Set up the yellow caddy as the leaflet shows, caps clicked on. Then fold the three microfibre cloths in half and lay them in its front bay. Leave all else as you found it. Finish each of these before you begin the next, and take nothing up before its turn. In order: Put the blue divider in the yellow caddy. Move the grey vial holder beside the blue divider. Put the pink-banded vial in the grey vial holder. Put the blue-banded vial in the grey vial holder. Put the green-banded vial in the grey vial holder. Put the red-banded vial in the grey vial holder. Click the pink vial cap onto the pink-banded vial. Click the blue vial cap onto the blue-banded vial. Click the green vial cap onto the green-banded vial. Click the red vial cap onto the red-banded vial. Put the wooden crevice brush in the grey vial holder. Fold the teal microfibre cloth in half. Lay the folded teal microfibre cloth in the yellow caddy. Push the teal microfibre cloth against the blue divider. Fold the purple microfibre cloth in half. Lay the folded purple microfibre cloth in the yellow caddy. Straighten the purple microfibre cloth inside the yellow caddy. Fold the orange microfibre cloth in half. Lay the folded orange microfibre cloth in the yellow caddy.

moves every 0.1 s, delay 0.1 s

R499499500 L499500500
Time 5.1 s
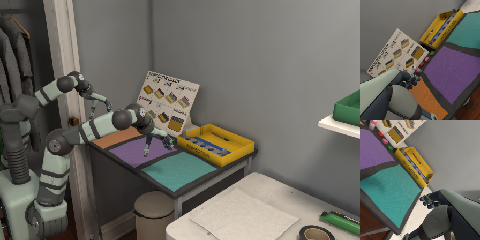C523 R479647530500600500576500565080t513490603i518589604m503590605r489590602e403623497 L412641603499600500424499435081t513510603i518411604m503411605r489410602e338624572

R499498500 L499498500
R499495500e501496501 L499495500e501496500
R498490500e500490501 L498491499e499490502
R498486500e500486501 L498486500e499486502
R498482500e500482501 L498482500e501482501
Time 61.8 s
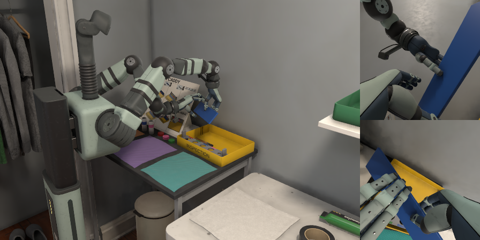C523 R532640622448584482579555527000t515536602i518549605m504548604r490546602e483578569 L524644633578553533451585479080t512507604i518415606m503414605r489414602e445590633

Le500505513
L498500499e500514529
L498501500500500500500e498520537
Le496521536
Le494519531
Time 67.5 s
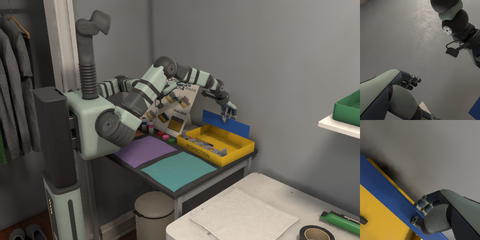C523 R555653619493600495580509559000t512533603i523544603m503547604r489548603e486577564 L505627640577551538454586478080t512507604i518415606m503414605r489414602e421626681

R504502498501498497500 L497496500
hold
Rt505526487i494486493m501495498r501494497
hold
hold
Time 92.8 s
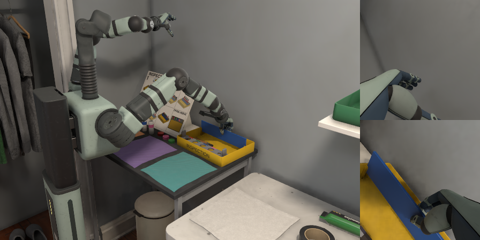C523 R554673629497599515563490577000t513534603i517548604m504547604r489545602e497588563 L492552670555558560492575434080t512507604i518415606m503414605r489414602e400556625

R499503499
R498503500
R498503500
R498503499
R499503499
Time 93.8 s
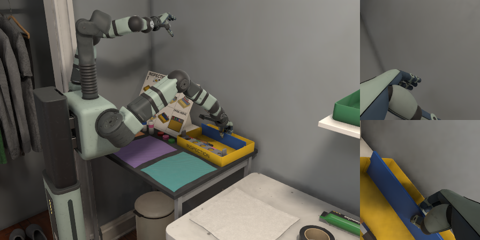C523 R554677629497599515563490577000t513535603i517548604m504547604r489545602e498590564 L492552670555558560492575434080t512507604i518415606m503414605r489414602e400556625

R498503499
R498504499
R499499500
hold
hold
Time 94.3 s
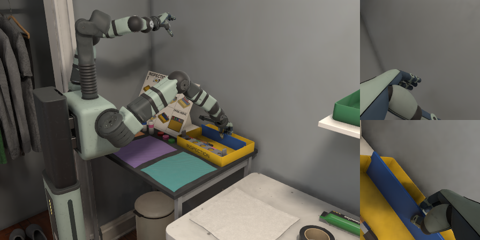C523 R554678629497599515563490577000t513535603i517548604m504547604r489545602e499591564 L492552670555558560492575434080t512507604i518415606m503414605r489414602e400556625

R498499499
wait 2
Rt503516493i500487495m500497499r500499500
Rt501505499i500496499m500499500
Rt500499500i500501500m500501500r500501500
hold
Rt500499499i500500499m500501499r500501500
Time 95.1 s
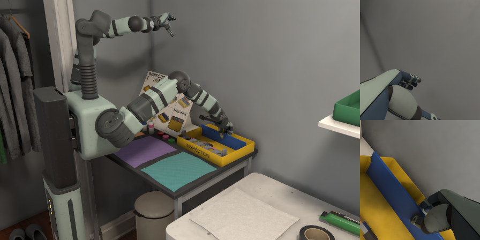C523 R554678629497599515563490577002t513533603i517549605m504548605r489545602e499591564 L492552670555558560492575434080t512507604i518415606m503414605r489414602e400556625

Ri500500499m500501500r500501500
Rt500497500i500503500m500503500r500504500
Rt500491501i500508501m500508501r500508500
Rt500488501i500512501m500509500r500511500
Rt500490501i501508500m500507500r501510500
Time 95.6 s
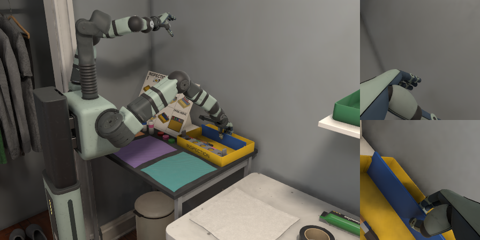C523 R554678629497599515563490577014t512528603i517556605m504554605r489552602e499591564 L492552670555558560492575434080t512507604i518415606m503414605r489414602e400556625

Rt500494501i501503500
Ri501499501
Ri500498501
Rm500501500
hold
hold
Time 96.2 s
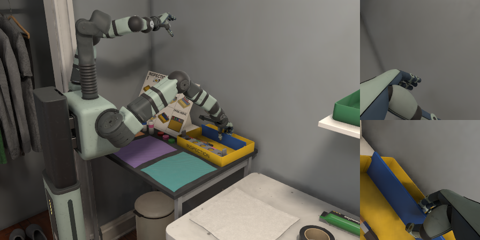C523 R554678629497599515563490577027t512519604i517559606m504560605r490560602e499591564 L492552670555558560492575434080t512507604i518415606m503414605r489414602e400556625

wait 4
R499496499
R499491499t500499500i500501500r500501500
R499486500
R499483500t500498500m500501501r500501500
R498481499499499499500
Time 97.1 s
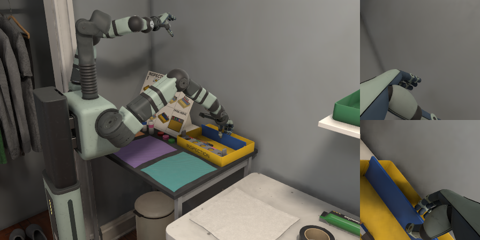C523 R554674629497599515563490577028t512519604i517560606m504560605r490561602e498589563 L492552670555558560492575434080t512507604i518415606m503414605r489414602e400556625

R497480498499498499500i500501500m500501500r500501500
R495483496497495498500m500501500
R493487494496491496500
R492488494495489495500t500498500i500502500m500502500r500502500
R491489494495490496500t500499500i500501500m500501500r500501500
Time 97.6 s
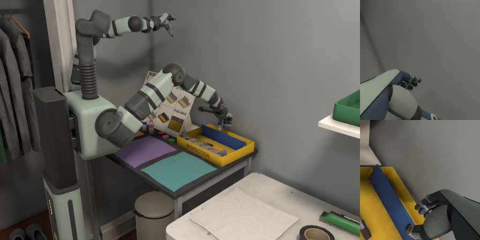C523 R552665627501599510554491584031t512518604i517561606m504561605r490562602e494583562 L492552670555558560492575434080t512507604i518415606m503414605r489414602e400556625

R491490493495490496500t501498500i500502500m500502500r500502500
R492490493495490496500r500501500
R492490493494490496500t500497500i500502500m500502500r500502500
R492489493495490495500t500499500i500501500m500501500r500501500
R492491494495490496500t500498500i500502500m500502500r500502500
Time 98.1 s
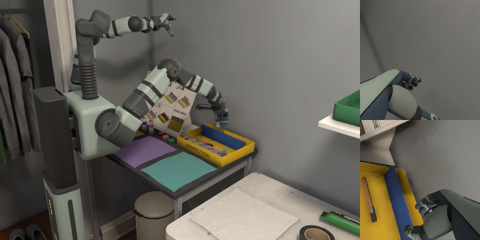C523 R548660623508600501537496593036t513515604i517564606m504564605r490564602e490578561 L492552670555558560492575434080t512507604i518415606m503414605r489414602e400556625

R493492495496492497500m500501500r500501500
R495494496497494498500m500501500r500502500
R496495497498496498500t500499500r500501500
R498497498499498499500
hold
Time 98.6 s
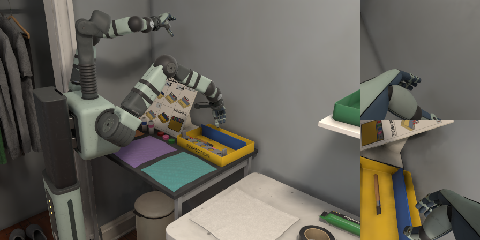C523 R546657620514599497525500597039t513514604i517565606m504565605r489566602e487575561 L492552670555558560492575434080t512507604i518415606m503414605r489414602e400556625

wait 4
Rt500497500i500504500m500497498r500499500
Rt500490501i498512501m500485490r500489497
Rt500482500i496519499m501474475r501475482
Rt500480499i496519498m501477467r502469462
Rt500485498m502487468r502480460
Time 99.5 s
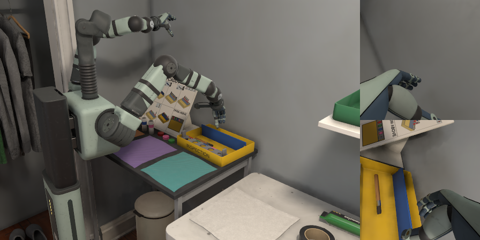C523 R546657620513599497525500597046t512504605i516577607m504550595r490553597e487575560 L492552670555558560492575434080t512507604i518415606m503414605r489414602e400556625

Rm501496484r501493475
Rm500499492r501499491
Rm500500497r500500496
R498500500
R497500499500498499500
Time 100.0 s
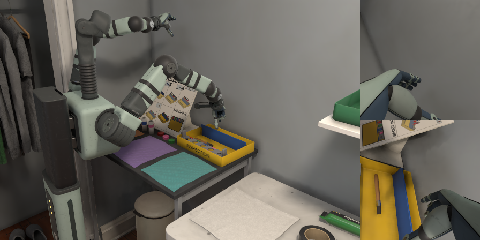C523 R546657620513599497525500597060t512489603i513589604m505537563r492533557e487575560 L492552670555558560492575434080t512507604i518415606m503414605r489414602e400556625

R496500498500495499500
R495501497500493498500
R493503496501491498500
R492503495501488498500
R491503494500486497500
